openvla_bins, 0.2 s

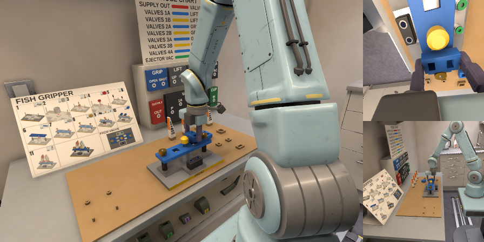R 55 55 645, 5 93 37, -59 -27 76, 53. Base. Camera 410, -6 -93 -37

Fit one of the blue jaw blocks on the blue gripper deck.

128 129 128 128 128 128 158 128 128 128
